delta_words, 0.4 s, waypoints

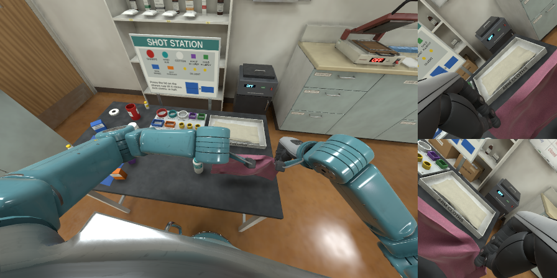R 235 416 238, 0 100 0, 13 0 99, 0, tips 11 51 119, 20 40 122, 4 57 123. L 36 416 264, 0 100 0, -14 0 -99, 0, tips 11 -49 120, 20 -39 121, 4 -58 124. Base. Camera 608, 0 78 63, 100 0 0

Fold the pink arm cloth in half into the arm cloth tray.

R up 1 away 8 tipaway 1t508520489i498486491m500494497 L up 1 away 8 tipaway 1t508479489i497514491m500508497 B500500500
